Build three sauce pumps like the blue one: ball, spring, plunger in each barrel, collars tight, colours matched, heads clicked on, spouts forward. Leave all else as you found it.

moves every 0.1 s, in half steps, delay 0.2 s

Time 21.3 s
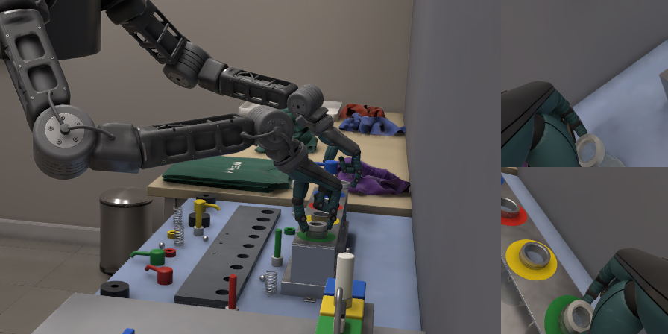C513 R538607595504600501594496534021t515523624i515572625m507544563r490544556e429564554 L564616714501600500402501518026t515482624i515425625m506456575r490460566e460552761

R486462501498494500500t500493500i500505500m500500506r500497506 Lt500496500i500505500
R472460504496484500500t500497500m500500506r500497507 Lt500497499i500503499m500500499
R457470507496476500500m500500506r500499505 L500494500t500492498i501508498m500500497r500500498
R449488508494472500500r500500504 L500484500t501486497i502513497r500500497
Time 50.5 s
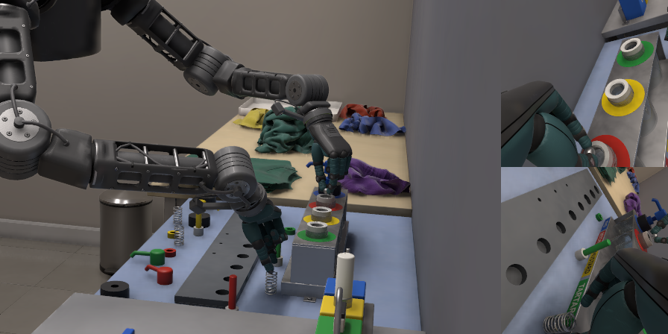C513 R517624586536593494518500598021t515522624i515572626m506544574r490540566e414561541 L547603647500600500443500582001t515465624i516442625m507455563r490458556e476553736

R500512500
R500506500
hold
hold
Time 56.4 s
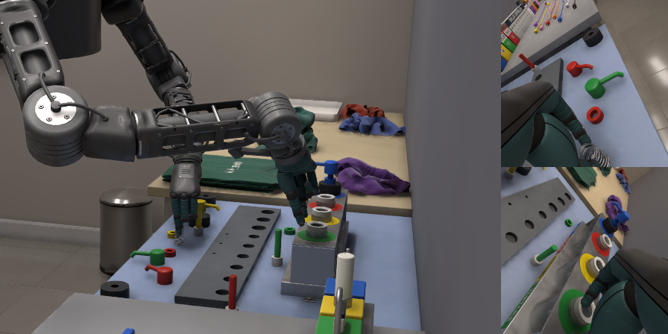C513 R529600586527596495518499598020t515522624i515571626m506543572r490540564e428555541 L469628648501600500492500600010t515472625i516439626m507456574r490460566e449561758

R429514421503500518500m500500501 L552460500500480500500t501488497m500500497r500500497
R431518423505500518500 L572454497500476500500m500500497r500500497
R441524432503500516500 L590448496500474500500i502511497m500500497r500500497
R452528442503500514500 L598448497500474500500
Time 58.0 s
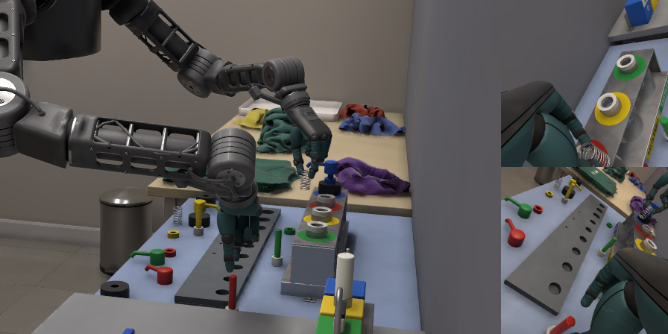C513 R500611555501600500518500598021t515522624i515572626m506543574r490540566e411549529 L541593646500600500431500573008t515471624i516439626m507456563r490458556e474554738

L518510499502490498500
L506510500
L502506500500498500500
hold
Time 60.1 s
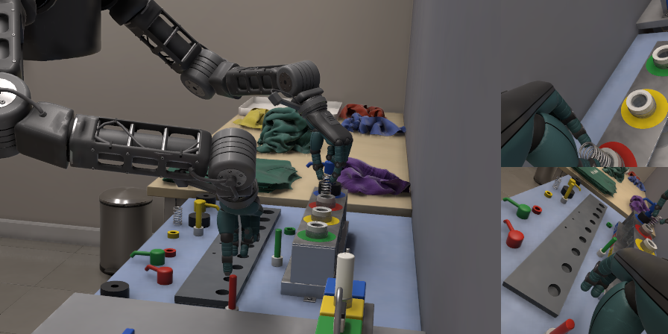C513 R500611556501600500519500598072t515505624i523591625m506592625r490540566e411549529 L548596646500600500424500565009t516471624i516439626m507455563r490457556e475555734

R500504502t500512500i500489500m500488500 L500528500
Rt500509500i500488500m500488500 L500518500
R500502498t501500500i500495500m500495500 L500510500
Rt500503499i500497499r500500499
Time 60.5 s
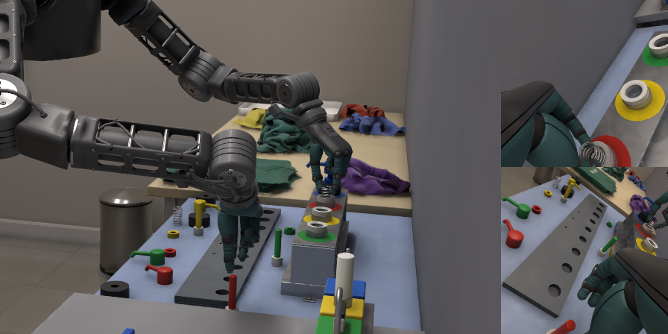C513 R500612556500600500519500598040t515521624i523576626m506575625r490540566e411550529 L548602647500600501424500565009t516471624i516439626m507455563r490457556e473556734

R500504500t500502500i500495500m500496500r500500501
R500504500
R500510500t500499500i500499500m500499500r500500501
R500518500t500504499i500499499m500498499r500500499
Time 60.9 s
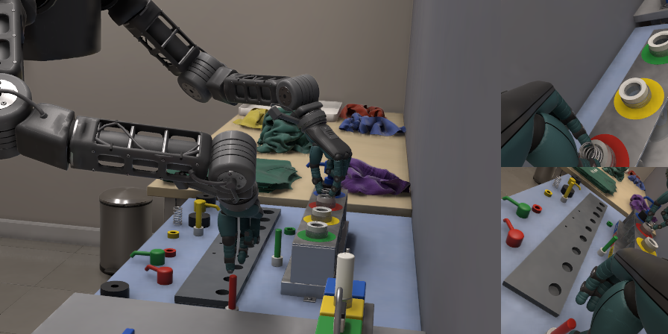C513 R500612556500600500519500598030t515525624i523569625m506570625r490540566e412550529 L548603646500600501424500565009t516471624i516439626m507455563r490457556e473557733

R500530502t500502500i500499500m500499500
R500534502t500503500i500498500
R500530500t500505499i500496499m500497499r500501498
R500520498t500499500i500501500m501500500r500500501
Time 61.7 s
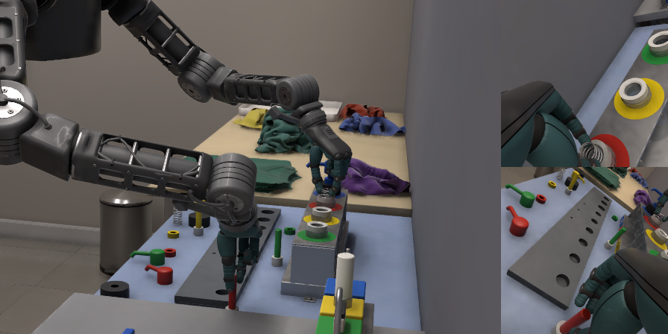C513 R500621556500600500519500598026t515527624i523567625m507567625r490540566e413553532 L548603647500600501424500565009t516471624i516439626m507455563r490457556e473557733

hold
Rt500506500i500494500m500495500 Lt500494499i500505499
R502500500498498498500 Lt499500500i500501500
Rt500506500i500493500m500495500 Lt500502500i500498500
Rt500505500i500493500m500495500 Lt500504500i500496500
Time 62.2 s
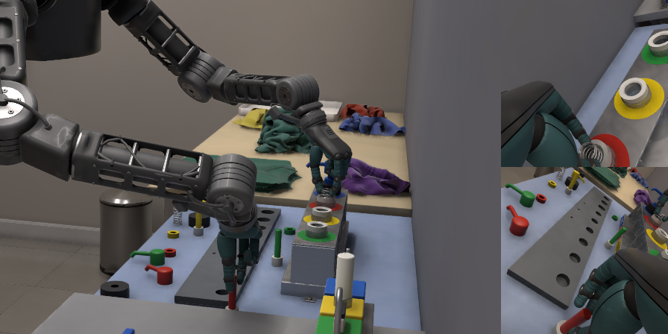C513 R500621556501600500519500598020t515530625i523564626m506564625r490540566e413553532 L548603647500600501424500565009t516471624i515438626m507455563r490457556e473557733

Rt500505500i500493500m500495500 L498492500500504500500t500509500i500489500m500500502r500501502
Rt500505500i500493500m500495500 L492484503500510500500t500507500i500491499m500500504r500501505
Rt500500499i500498499m500495500 L479480511500516500500t500503500m500502507r500501505
Rt500500499m500495500 L461482519500522500500m499502508r500501505e495488546
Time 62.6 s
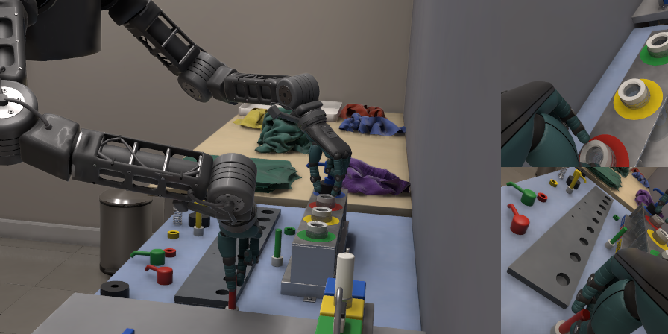C513 R500621556501600499518500598008t515535625i524557627m506558625r490540566e413553532 L547602647500600501425500566020t515478624i515430626m507455564r490457557e473557734

R498494502m500497500 L436490531500530500500m499500506r500501505
R500484504t501509498i499494499m500499499 L417498540500534500500m500500504r500501504
R503472510500504500500t501514496i499492498m500498497r500500497 L407508543500536502500r500501503
R510462523500508500500m500497497 L403512545500536502500m500500501
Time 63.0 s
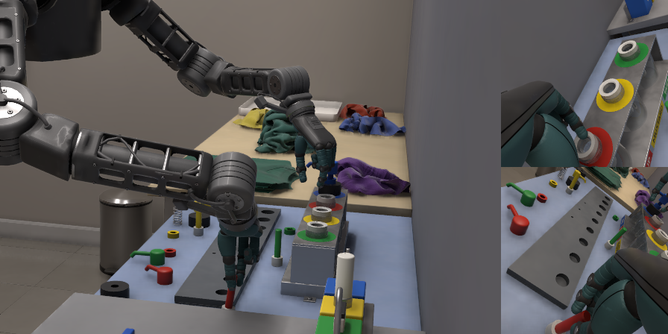C513 R500619556501600499518500598007t515534625i524556626m506555626r490540566e412552532 L535599653501600501441500581022t515479624i516427625m506456573r490459564e469554747

R521454546500512500500i498492498m500495498r500500497 L403516545500534502500
R527452564502512500500t502511497r500500497 L403518545500534502500
R534452581502514500500r500500497 L405520545500534500500
R540454589500514500500i498493497m499495497r500500497 L405522545500532500500
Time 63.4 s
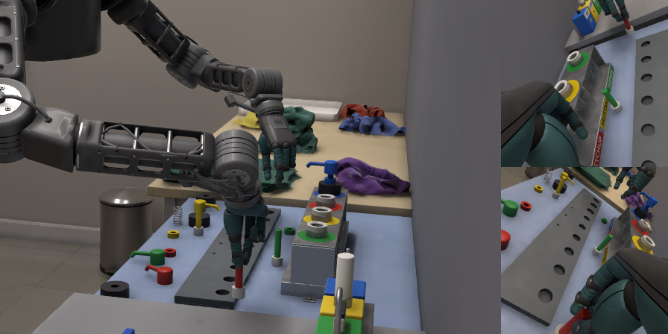C513 R504610565501600500525500597005t514536624i524555627m507556625r490540562e413552531 L514602662501600500464500593022t515479624i516427625m506457574r490460566e460551762

R541456593500514500500 L405524545500532502500
R541460593500512500500r500501497 L406524545500532502500
R541462593500512500500 L407526543500532502500
R543464593500514500500 L407528543500534500500
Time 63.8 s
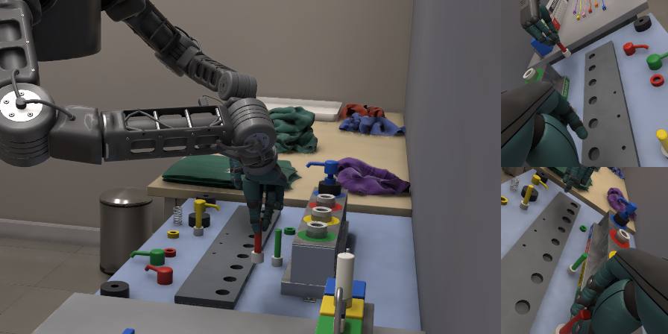C513 R512602582501600500534500594005t514536624i524555626m506555625r490540559e419554535 L496607671501600500484500599022t515479624i516427625m506457574r490460566e454546772

R543464593502514498500t503512496m500496498r500501499 L407530543500536500500
R545466593502514498500 L411532544500534502500
R545470595500512500500 L425528535500530502500
R545472595500512500500t503511497r500501499 L442524526500528500500
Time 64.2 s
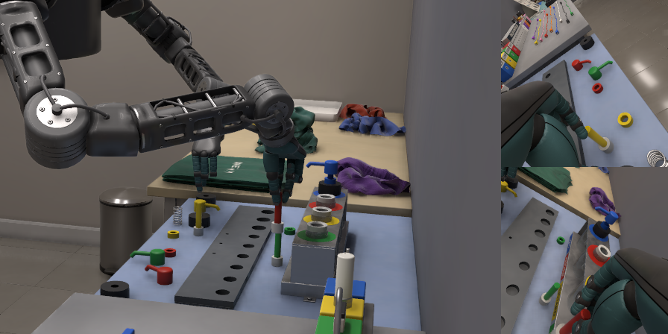C513 R521594602501600500543499590004t514536624i524555626m506555625r490542557e429556543 L476613680501600500510500600022t515479624i516427625m506457574r490460566e446538781

R547472594500514498500 L465518518502522500500
R547476594500514498500 L479514511502514502500
R549478594500514500500 L492510503500508502500
R552482592500514500500t503513496i498491497m500495498 L498506502500506500500
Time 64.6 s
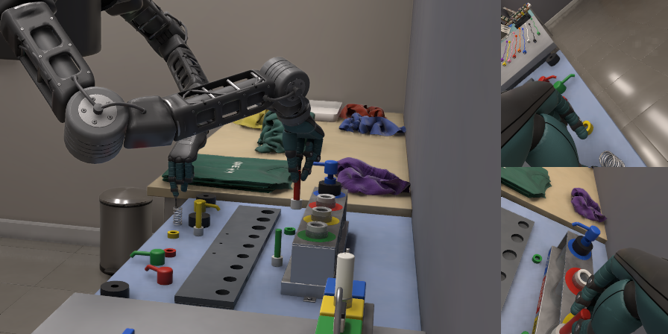C513 R531588622501600500552499586005t514536624i524555626m506555625r490543556e442557556 L465618685501600500528499596022t515479624i516427625m506457574r490460566e443534784

R548490582500514498500t504514495m500494497 L498502500
R543496567500512498500t504515495i498490496m500493497
R535504547500510500500
R526510530500508500500
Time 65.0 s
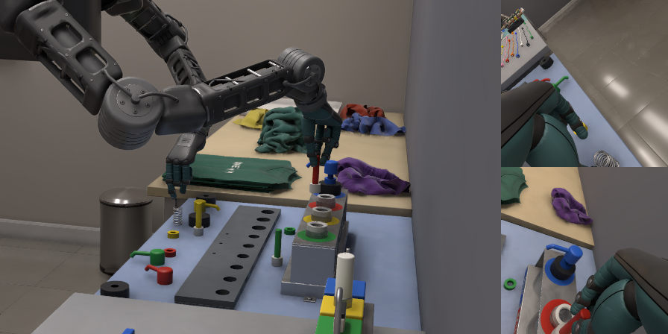C513 R541585641501600500560499580004t515536624i524555626m506555625r490543556e453554571 L464619686501600500531499595022t515479624i516427625m506457574r490460566e443535784

R517512513500506498500t503515495
R510510505500504498500
hold
hold
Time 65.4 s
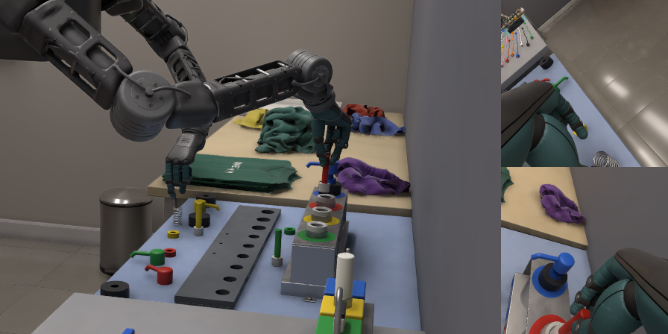C513 R546587647501600500564499577004t515536624i525555626m507555625r490543556e457552579 L464619686501600500531499595022t515479624i516427625m506457574r490460566e443535783

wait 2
R500504498504500500500
R502508498506500498500
R502510498508500499500
R502510498506500498500
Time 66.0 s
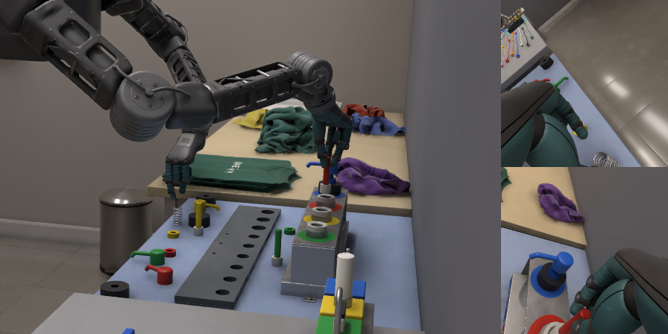C513 R547588647501600502565498576004t515536624i525555626m507555625r490543556e457553579 L464619686501600500531499595022t515479624i516427625m506457574r490460566e443535783

R502508498
R502506500
R500504500
hold
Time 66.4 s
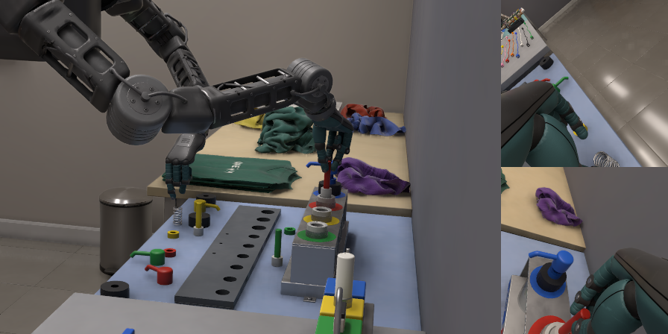C513 R547590647502600505565495576004t515536624i525555626m507555625r490543556e456554579 L464619686501600500531499595022t515479624i516427625m506457574r490460566e443535783

hold
Rt504515495
L500502500
R500506500 L500514498
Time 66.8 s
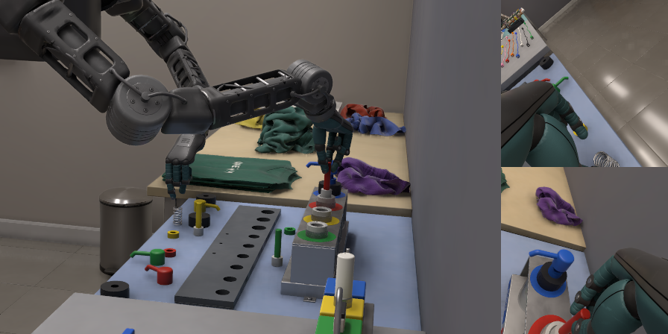C513 R547590647502600505565495576004t515536624i525555626m507555625r490543556e456554579 L464619686501600500531499595022t515479624i516427625m506457574r490460566e443535783

R500514500 L500528496
R500524500 L500536496
R500530500 L500536496
R498534502 L500530500
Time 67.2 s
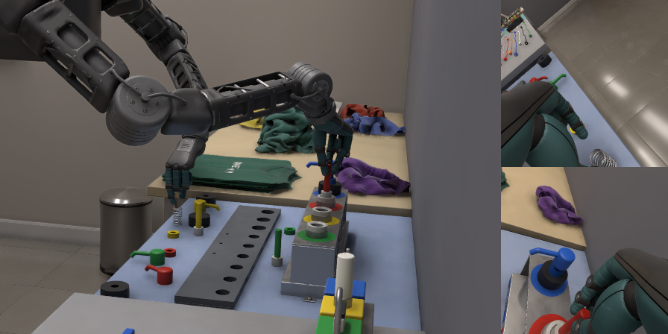C513 R547592647502600505565495576004t515536624i525555626m507555625r490543556e455554579 L464623685500600500531499595022t515479624i516427625m506457574r490460566e443537783

R498532502 L500520500
R498528500 L500512500
R498522498 L500506500
R498516496
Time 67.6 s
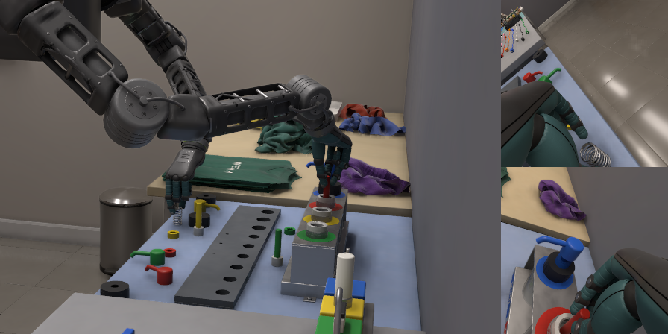C513 R547599647502600505565495576004t515536624i525555626m507555625r490543556e454556580 L464628685500600500531500595022t515479624i516427625m506457574r490460566e443541780

R496516496
hold
R494514498
hold
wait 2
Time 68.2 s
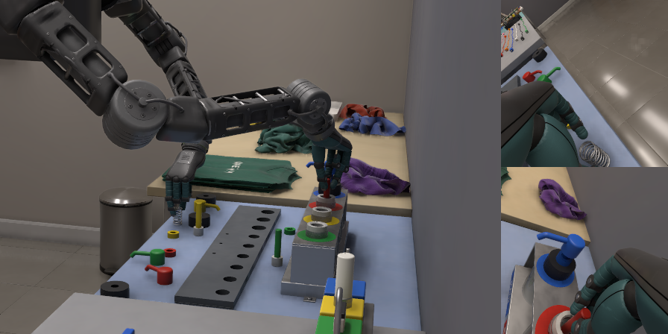C513 R547599647503600505564494576004t515536624i525554626m507555625r490543556e454556580 L464629685501600500531499595022t515479624i516427625m506457574r490460566e443541780

hold
hold
L496500502
hold
Rt505515495i497490496m499494497
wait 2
R498506500t502508498i498495498m500497499 Lt499495500i499503500
R500500500t499500500i501500500m501500500 L498502498
R500498502t500498500i500502500m500502500 Lt500495500i500503500
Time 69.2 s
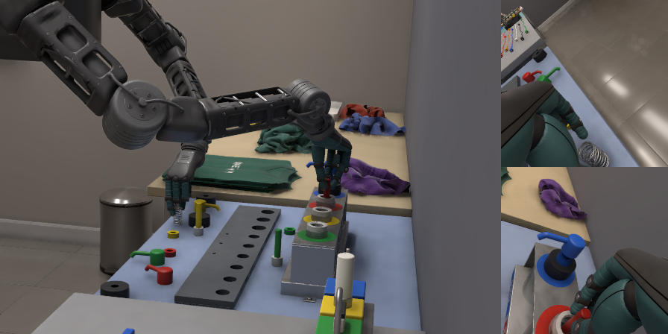C513 R547599647503600505564494576004t515536624i525554626m506554624r490543556e454556580 L464629685501600500531499595022t515479624i516427625m506457574r490460566e443541781

R500496500t500496500i500504500m500504500 Lt500496500i500504500
R500486500t501490500i501513500m500511500r500499502 Lt500496500
R500472500t501479500i499521499m500524500r500498506 Lt500496500i500503500
R496462496500494500500t500476499i500526499m500525500r500498508 Lt500496500i500504500
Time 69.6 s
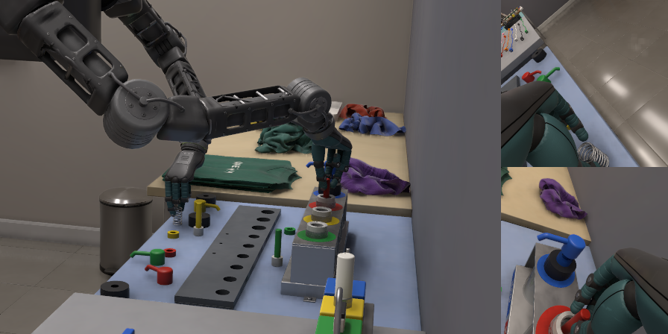C513 R547599647502600505565495576009t515533625i525557626m506557625r490543556e454556580 L464629685501600500531499595014t515473624i515431625m506457574r490460566e443541780

R489460491500486500500t500484499i498518499m500518500 L500498500t500496500
R470470476500476500500i499509500r500499504e495494462 L500494500t500496500i500504500
R449484462500468500500 L500486500t500497499i500502499
R431498449498464500500r500500502 L498470498498496500500t500494498i501507498m500500498r500500498
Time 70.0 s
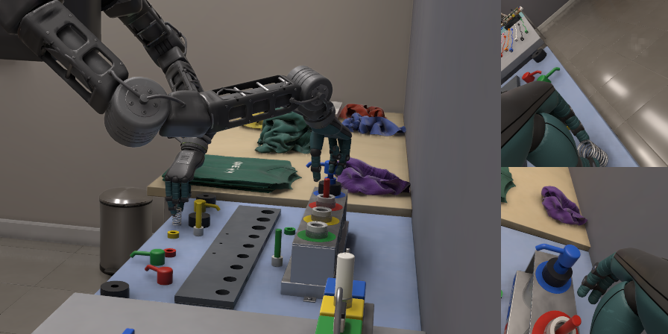C513 R545591646502600505559494580062t515509624i524585625m507585625r490541564e455554576 L464629685501600500531499595008t515469625i515434625m506457574r490460566e443541781

R422506444498464502500 L498454496500494500500t501490496i502511497m500500497r500500497
R418514440500464502500 L507438488500492500500m500500497r500500497
R416516438500464502500 L524428476500488500500t501490497m500500497r500500497
R416518436498466502500 L541428459500486500500m500500497r500500497
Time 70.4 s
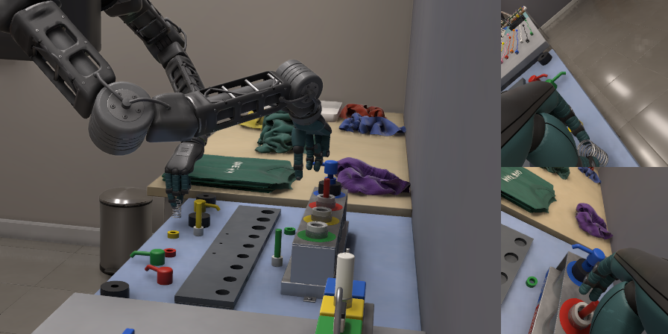C513 R533590636502600504540495592064t515508624i524587625m507586625r490540566e449556566 L463623684501600500529500596007t515468624i516435625m506456572r490460564e443538782

R416520438498468502500 L556436450500484502500m500500497r500500497
R416524438500468502500 L568446443500484502500m500500497r500500497
R416524438500468502500 L573454439500484500500
R416526438498468500500 L577462437500484498500m500500497r500499498
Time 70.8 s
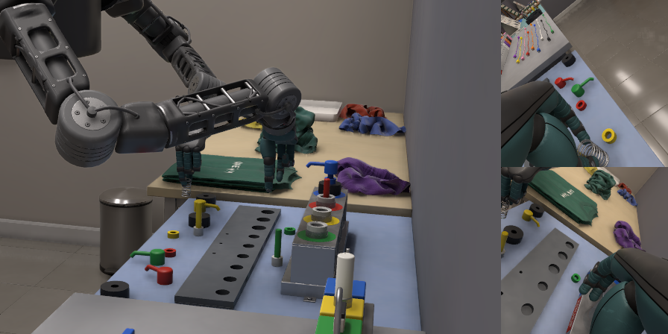C513 R513595621500600503513497599064t515508624i524586625m507586625r490540566e434558550 L473606675500600500517500598006t515467624i516435625m506456568r490460560e449540778

R416526438498468500500 L579468437500484500500e550532443
R416528438500468502500 L579474437500484500500e552528440
R420526440500470502500 L581478438500484498500m500499498r500499499
R418528440498470500500 L581482438500484498500
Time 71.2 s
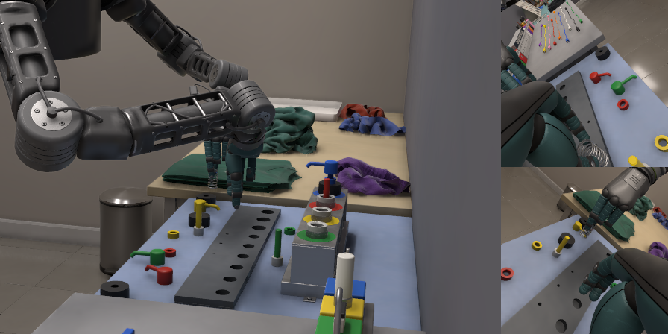C513 R497599610500600503492498600064t515508624i524586625m507586625r490540566e425557541 L487599664500600500507500600006t515467624i516435625m506456565r490459558e457546769

R418530440498468500500 L581482438500484500500
R418532440498468500500 L581486436500484500500r499499499
R420532440500468500500 L583488436498484498500
R420534440500468500500 L583490438500484498500
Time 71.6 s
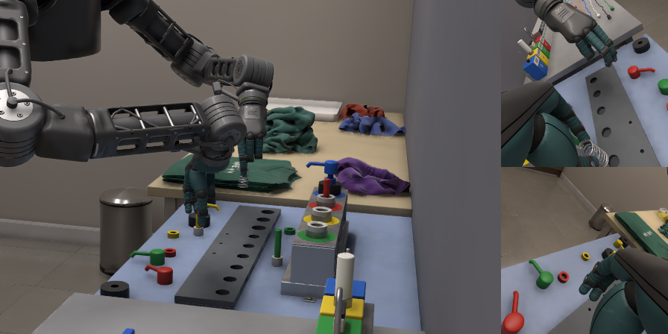C513 R479606597500600502469498595064t515508624i524586625m507586625r490540566e412553532 L505595650500600500495500600007t515467624i516435625m506455563r490458557e467551755

R420536440498468502500 L583492438500484498500
R422538444498466500500 L583496436500484500500
R426540447500466500500 L581500438500484500500
R439538456500468500500 L572502445500484498500
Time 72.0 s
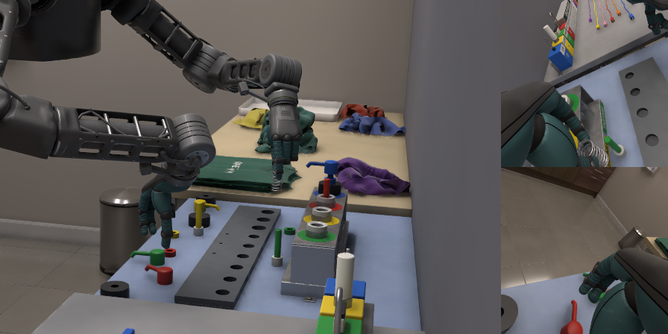C513 R460614582500600501445500583064t515508624i524586625m507586625r490540566e399544523 L525592635500600500482500598007t515467624i516435625m506455563r489457556e478552733

R454532467498474500500 L561504454498484498500
R473526480498480500500 L546506467498486498500
R485520489500486500500 L534506478500490498500
R494512496500490500500 L519508487500492498500
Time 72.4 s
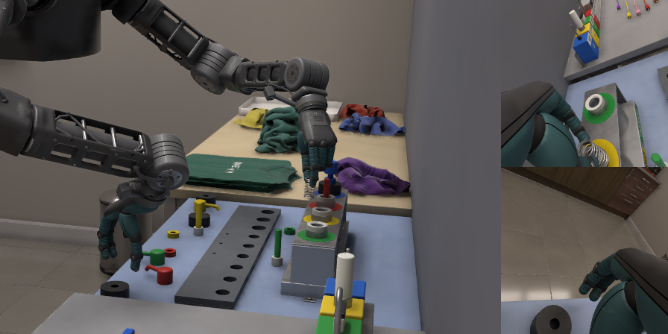C513 R448621574501600500428501570064t515508624i524586625m507586625r490540566e395541521 L539593624499600500471500596007t515467624i516435625m506455563r489457556e483549719

R498508500 L508506495
R500504502500498500500
hold
hold
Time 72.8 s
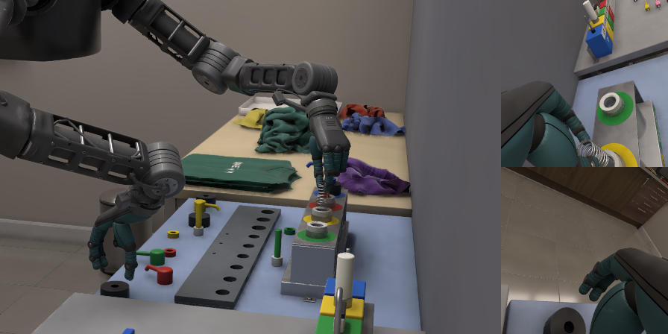C513 R447624573501600500424501565064t515508624i524586625m507586625r490540566e395542522 L543594621500600500466500594007t515467624i516435625m506455563r489457556e483549717

hold
hold
L502500500
hold
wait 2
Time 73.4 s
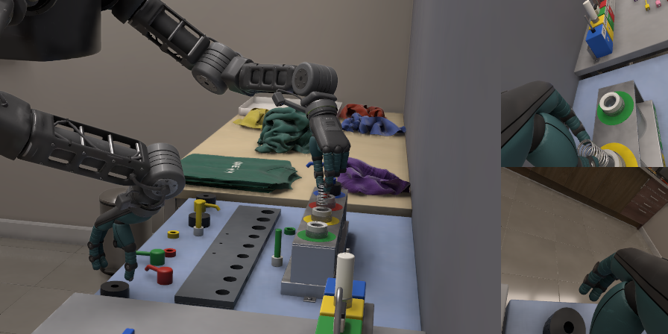C513 R447624573501600500424500565064t515508624i524586625m507586625r490540566e396542522 L543594621500600500466500594007t515467624i516435625m506455563r489457556e483549717

R500514500 L498504504
R500530500 L498508506
R498540502 L498516504
R498538502 L500520502
R500530498498500500500 L500528500
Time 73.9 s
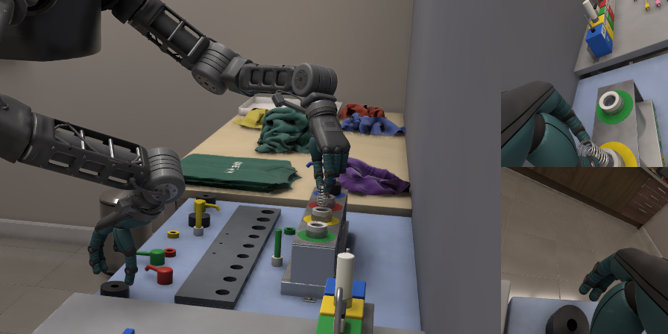C513 R447628573501600501424500565064t515508624i524586625m507586625r490540566e396544523 L543595622501600500466500594007t515467624i516435625m506455563r489457556e483550717

R500520498 L500532500
R500512500 L498528500
R500506500 L500520500
L500512500
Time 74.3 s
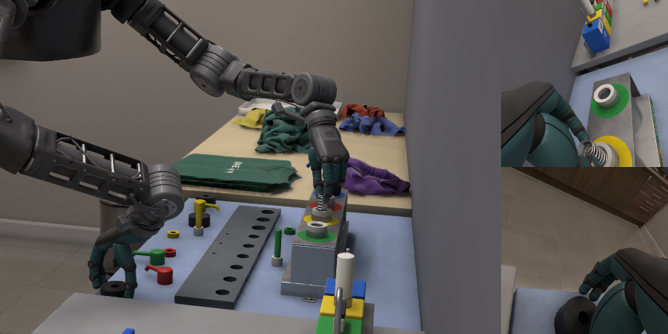C513 R447634573501600500424501565064t515508624i524586625m507586625r490540566e397546525 L543600622500600500467500594007t515467624i516435625m506455563r489457556e482551716

hold
hold
hold
Rt500507500i500495500m500495500 Lt501495499i500505499
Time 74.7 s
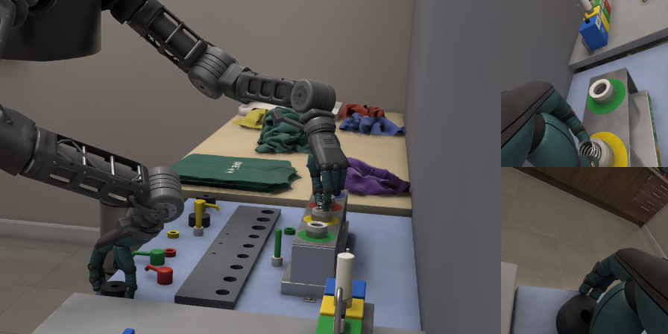C513 R447634573501600500424501565064t515508624i524586625m507586625r490540566e397547525 L543603622500600500467500594007t515467624i516435625m506455563r489457556e481552716

Lt501500500i500501500
Ri500495500m500495500 Lt500502500i500498500
Rt500504500i500495500m500495500 Lt499504500i500496500
Rt500504500i500495500m500495500 L496494504500502500500t499508500i500494500m500501503r500501502
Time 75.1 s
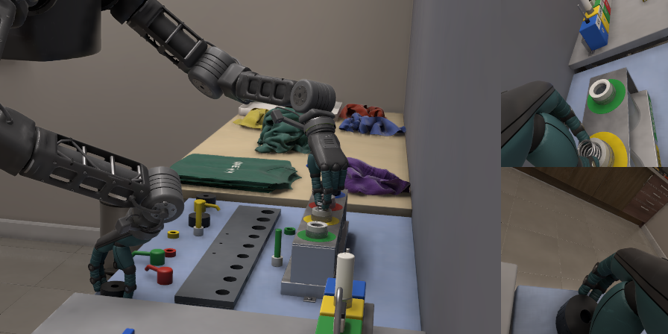C513 R447634573501600500424501565055t515513624i524583625m507583625r490540566e397547525 L543603622500600500467500594008t516468624i515435625m506455563r489457556e481552716

Ri500495500m500495500 L487488509500508500500m500500506r501502506
Rt500499500i500495500m500498500 L466486524500514500500t500505500i500498500m500500506r501503507
R500500502t500504500i500498500 L445488538500518500500m500500506r500501506e490504559
R498494502502500500500t500513499i499496499m499496499r500500498 L428494555500522500500m500501505r500500504
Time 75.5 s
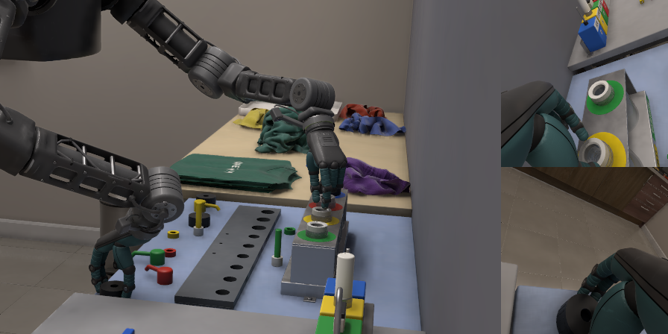C513 R447634573501600500424501565047t515516624i524577626m507578625r490540566e397547525 L542602623501600500469500595018t515475624i516429625m506456566r490458558e481552717

R502486504t501521497i499493499m499492498r500500497 L417496562500524502500
R513478509500506500500t502520496i499491498m500491497r500500497 L411500564502524502500m500500502r500500502
R529472520500512500500t502520496i499489498m500488497r500500497 L411502564502522502500
R548464536500516500500r500500497 L411504564500522502500
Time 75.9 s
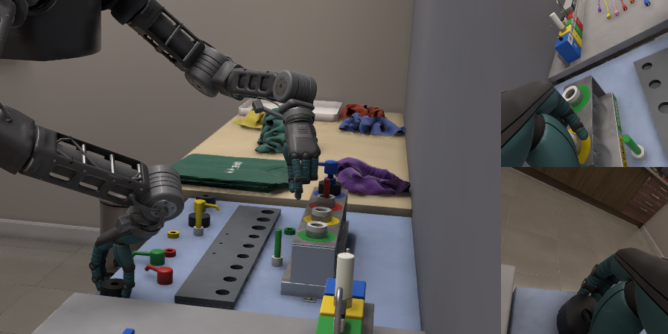C513 R447632573501600501424500565044t515518624i524577625m506577625r490540564e397546525 L525600635501600500486500599019t515477624i516428625m506457573r490459565e475554737

R565460549500516500500r500500497 L411506566500522502500
R576458558500518500500r500500497 L411508566500522502500
R582456562500518500500 L411512564500522500500
R582456564500516500500r500501497 L413516564500522500500
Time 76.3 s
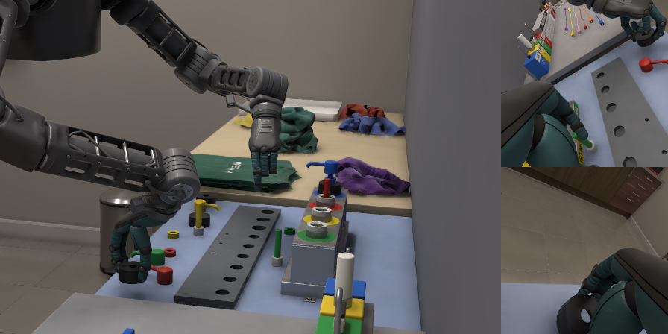C513 R456626580501600500431500572044t515518624i524576625m506576625r490540560e401549527 L508601647501600500500500600020t515477624i516428625m506456574r490459566e468553750

R582458562500516500500 L415518562502522502500
R584458564500516498500 L424520555502522502500
R586458562500516498500m500489498r500501499 L437524544500520502500
R586460562500516500500 L456526531500516502500
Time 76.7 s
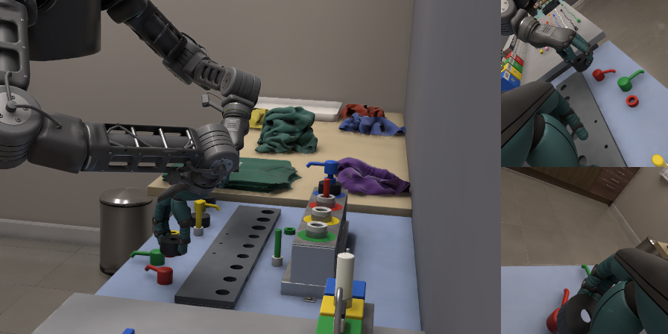C513 R473616593500600500441500581044t515518624i524576625m506576625r490541557e414555535 L489604661501600500516500599020t515477624i516428625m506456574r490459566e459549765

R584460564500516500500 L472524520500512500500
R584460564500516500500 L485518509500508500500
R584460564500516498500 L494512504500504500500
R586462564500516498500 L500506502500502500500
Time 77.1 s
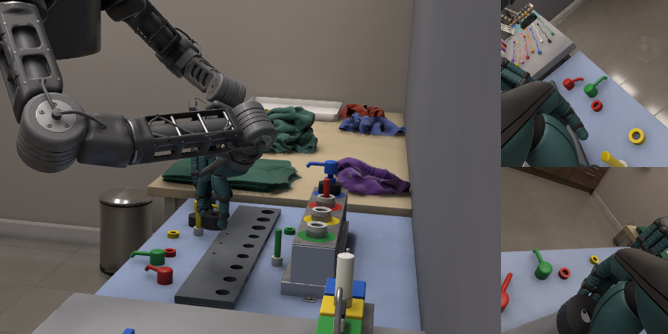C513 R492608607500600500451500587044t515518624i524576625m506576626r490542556e429558546 L479609668500600500528500596020t515477624i516428625m506456574r490459566e454546771

R586462564500516500500
R584462564500516500500
R584462564500516498500
R584462562500516498500
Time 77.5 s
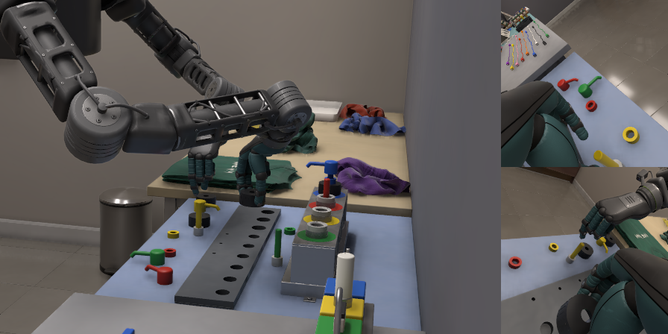C513 R510599621500600500461500592044t515518624i524576625m506576626r490542556e444556559 L478611668501600500530500595020t515477624i516428625m506456574r490459566e453547771

R586462564500516498500
R588464564500518498500
R584468564500518498500
R574472557500516498500e549436570
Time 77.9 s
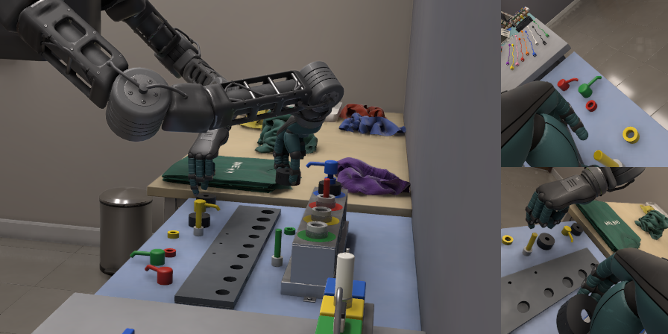C513 R530590636500600500474500597044t515518624i524576625m506576626r490542556e462546578 L478611668501600500530500595020t515477624i516428625m506456574r490459566e453547771

R563478549500516498500e542434557
R550486534500514498500t500521496m500489497r499501500e531442544
R534492525500512500500e520454535
R519498513500510500500e511474517
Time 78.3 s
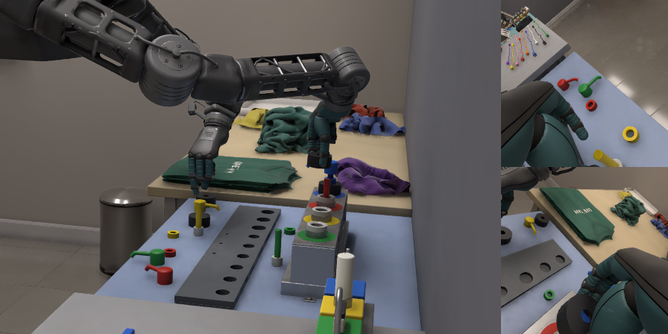C513 R544585647500600500485500599044t515518624i524576625m506576626r490542556e469535589 L478611669501600500530500595020t515477624i516428625m506456574r490459566e453547771

R510502507
R502502500500502498500
R500500500
hold
